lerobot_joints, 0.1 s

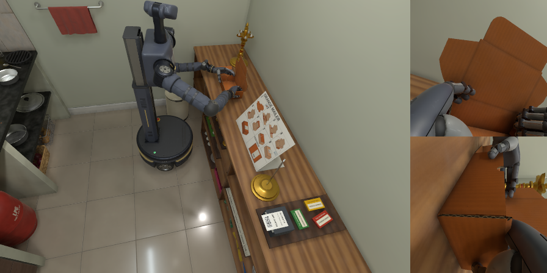R joints 74 35 -107 95 -10 -14 33, 603 -21 33, 76 13 -64, -5 99 14, 10, tips 13 44 121, 21 69 124, 4 69 124, -12 72 121, -28 73 109. L joints -8 14 0 107 82 -28 -4, 524 146 67, 41 -86 -30, -89 -31 -34, 96, tips 16 10 123, 21 -115 119, 4 -116 120, -13 -116 117, -29 -113 96. Torso joints 626. Base. Camera 189 -1263 1186, 9 59 -80, 100 -6 7
{"right_j1.pos": 74.5, "right_j2.pos": 34.8, "right_j3.pos": -107.3, "right_j4.pos": 95.0, "right_j5.pos": -9.6, "right_j6.pos": -13.8, "right_j7.pos": 33.3, "right_grip.pos": 11, "right_thumb_x.pos": 12.8, "right_thumb_y.pos": 43.9, "right_thumb_z.pos": 120.9, "right_index_x.pos": 20.9, "right_index_y.pos": 68.8, "right_index_z.pos": 124.0, "right_middle_x.pos": 4.2, "right_middle_y.pos": 69.2, "right_middle_z.pos": 124.0, "right_ring_x.pos": -12.2, "right_ring_y.pos": 71.7, "right_ring_z.pos": 121.2, "right_little_x.pos": -27.8, "right_little_y.pos": 73.4, "right_little_z.pos": 109.3, "left_j1.pos": -7.6, "left_j2.pos": 13.9, "left_j3.pos": 0.1, "left_j4.pos": 107.0, "left_j5.pos": 82.4, "left_j6.pos": -28.4, "left_j7.pos": -3.6, "left_grip.pos": 100, "left_thumb_x.pos": 16.3, "left_thumb_y.pos": 10.4, "left_thumb_z.pos": 123.1, "left_index_x.pos": 20.6, "left_index_y.pos": -115.2, "left_index_z.pos": 119.0, "left_middle_x.pos": 4.2, "left_middle_y.pos": -115.6, "left_middle_z.pos": 120.1, "left_ring_x.pos": -12.6, "left_ring_y.pos": -116.0, "left_ring_z.pos": 116.8, "left_little_x.pos": -28.6, "left_little_y.pos": -113.3, "left_little_z.pos": 95.8, "t1.pos": 626.1, "forward.pos": 0.0, "left.pos": 0.0, "turn_left.pos": 0.0}

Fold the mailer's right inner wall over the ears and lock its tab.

{"right_j1.pos": 69.9, "right_j2.pos": 33.4, "right_j3.pos": -104.3, "right_j4.pos": 91.4, "right_j5.pos": -13.6, "right_j6.pos": -11.0, "right_j7.pos": 32.3, "right_grip.pos": 0, "right_thumb_x.pos": 17.8, "right_thumb_y.pos": 58.9, "right_thumb_z.pos": 114.8, "right_index_x.pos": 20.9, "right_index_y.pos": 66.8, "right_index_z.pos": 124.0, "right_middle_x.pos": 4.2, "right_middle_y.pos": 65.2, "right_middle_z.pos": 123.0, "right_ring_x.pos": -12.2, "right_ring_y.pos": 72.5, "right_ring_z.pos": 121.2, "right_little_x.pos": -27.7, "right_little_y.pos": 73.7, "right_little_z.pos": 109.3, "left_j1.pos": -6.8, "left_j2.pos": 14.1, "left_j3.pos": 0.0, "left_j4.pos": 105.8, "left_j5.pos": 82.2, "left_j6.pos": -28.8, "left_j7.pos": -2.5, "left_grip.pos": 100, "left_thumb_x.pos": 16.2, "left_thumb_y.pos": 8.6, "left_thumb_z.pos": 123.6, "left_index_x.pos": 20.7, "left_index_y.pos": -115.0, "left_index_z.pos": 119.1, "left_middle_x.pos": 4.1, "left_middle_y.pos": -115.6, "left_middle_z.pos": 120.6, "left_ring_x.pos": -15.7, "left_ring_y.pos": -112.5, "left_ring_z.pos": 117.9, "left_little_x.pos": -28.7, "left_little_y.pos": -113.2, "left_little_z.pos": 95.9, "t1.pos": 625.2, "forward.pos": 0.0, "left.pos": 0.0, "turn_left.pos": 0.0}
